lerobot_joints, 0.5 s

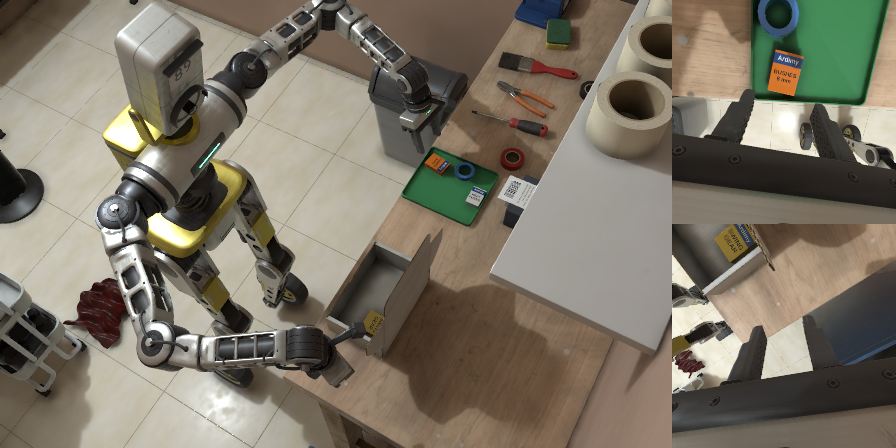R joints 85 38 -67 68 89 -95 -40, 567 -229 220, 9 24 -97, 94 -35 0, 40. L joints 56 83 -65 103 82 -68 11, 428 433 95, 26 -4 -97, -15 -99 0, 60. Torso joints 484. Base. Camera 901 -566 1560, -33 39 -86, 85 52 -9
{"right_j1.pos": 84.8, "right_j2.pos": 38.1, "right_j3.pos": -67.2, "right_j4.pos": 68.4, "right_j5.pos": 88.8, "right_j6.pos": -95.3, "right_j7.pos": -40.0, "right_grip.pos": 36, "left_j1.pos": 56.0, "left_j2.pos": 83.4, "left_j3.pos": -64.7, "left_j4.pos": 103.0, "left_j5.pos": 81.7, "left_j6.pos": -67.7, "left_j7.pos": 11.2, "left_grip.pos": 55, "t1.pos": 484.3, "forward.pos": 0.0, "left.pos": 0.0, "turn_left.pos": 0.0}

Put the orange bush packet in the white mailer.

{"right_j1.pos": 84.8, "right_j2.pos": 38.1, "right_j3.pos": -67.2, "right_j4.pos": 68.4, "right_j5.pos": 88.7, "right_j6.pos": -95.3, "right_j7.pos": -40.0, "right_grip.pos": 36, "left_j1.pos": 54.8, "left_j2.pos": 79.4, "left_j3.pos": -65.4, "left_j4.pos": 98.9, "left_j5.pos": 79.6, "left_j6.pos": -66.2, "left_j7.pos": 10.9, "left_grip.pos": 55, "t1.pos": 484.3, "forward.pos": 0.1, "left.pos": 0.0, "turn_left.pos": 0.0}
